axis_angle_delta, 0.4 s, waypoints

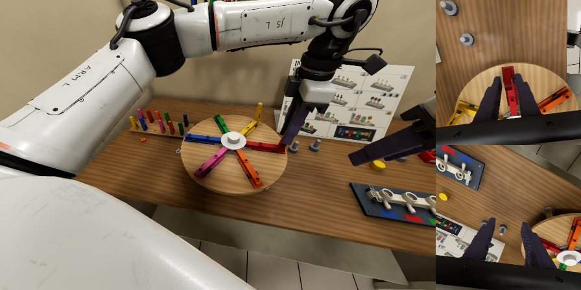R 433 -138 234, 36 10 -93, -55 83 -12, 50. L 504 10 165, 0 0 -100, -95 -30 0, 27. Base. Head 28 46. Camera 141 38 444, 61 33 -72, 47 -88 0

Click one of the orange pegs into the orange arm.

left position: -0.5 0.4 5.3; rotation: -0.06 0.02 1.00 0.7
